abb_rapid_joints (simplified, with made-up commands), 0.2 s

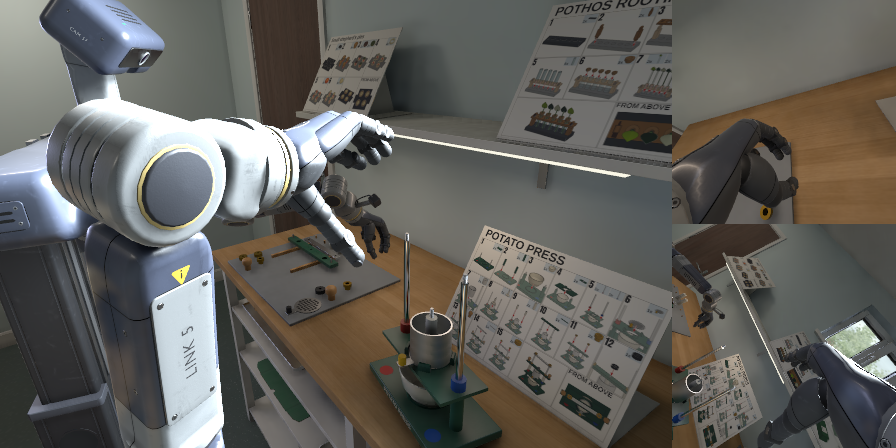R joints 81 70 -5 102 118 -102 -34, 321 -360 539, 67 23 -71, 36 73 58, 96, tips 15 -12 123, 21 106 124, 4 106 125, -13 107 122, -28 104 102. L joints 52 60 -78 90 30 -76 72, 590 272 159, 12 -19 -98, -81 -58 1, 31, tips 14 -24 124, 23 -70 125, 7 -70 125, -10 -41 67, -21 -39 60. Torso joints 708. Base. Camera 192 -739 675, 25 90 -37, 96 -28 -6
T_ROB_R: MoveAbsJ [81.2,70.2,-5.1,101.9,117.6,-102.1,-34.3], v10, fine, tool0;
T_ROB_R: g_MoveTo 96.0;
T_ROB_R: Set_thumb [14.9,-12.0,123.1];
T_ROB_R: Set_index [21.1,105.7,124.2];
T_ROB_R: Set_middle [4.0,106.3,125.3];
T_ROB_R: Set_ring [-12.5,106.7,121.6];
T_ROB_R: Set_little [-28.1,104.4,102.2];
T_ROB_L: MoveAbsJ [52.3,60.0,-77.7,90.1,30.0,-76.1,72.3], v10, fine, tool0;
T_ROB_L: g_MoveTo 31.2;
T_ROB_L: Set_thumb [14.3,-23.9,123.8];
T_ROB_L: Set_index [23.4,-69.9,124.9];
T_ROB_L: Set_middle [6.6,-70.4,125.2];
T_ROB_L: Set_ring [-9.9,-40.6,66.5];
T_ROB_L: Set_little [-21.1,-38.9,59.7];
Set_torso [708.0];
Set_base [0.0,0.0,0.0];

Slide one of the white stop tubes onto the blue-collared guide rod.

T_ROB_R: MoveAbsJ [81.3,70.2,-5.0,102.0,117.7,-102.1,-34.2], v10, fine, tool0;
T_ROB_L: MoveAbsJ [57.2,58.3,-77.5,90.4,29.3,-74.0,70.4], v200, fine, tool0;
T_ROB_L: g_MoveTo 32.3;
T_ROB_L: Set_thumb [14.5,-23.8,123.8];
T_ROB_L: Set_index [23.4,-71.0,124.9];
T_ROB_L: Set_little [-20.9,-38.8,59.8];
